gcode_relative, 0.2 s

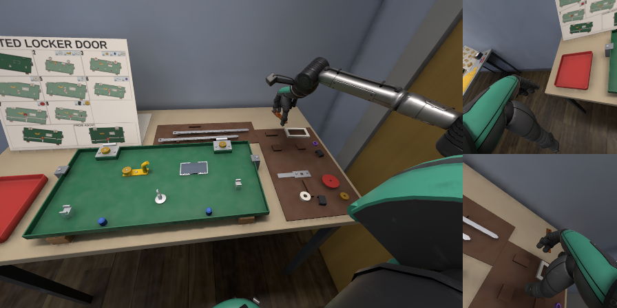R 536 -508 119, 0 0 -100, 90 -44 -1, 70, tips 15 5 124, 24 90 126, 6 89 125, -10 41 66, -21 39 59. L 399 399 260, 1 -1 -100, -94 -34 -1, 96, tips 15 12 123, 21 -106 124, 4 -106 125, -13 -107 122, -28 -104 102. Base. Head -30 40. Camera 118 -42 497, 60 -38 -70, -49 -87 5

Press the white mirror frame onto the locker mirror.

T1 G91 G1 X-3.7 Y-47.7 Z-0.5 A0.2 B0.1 C-0.4 S69.8
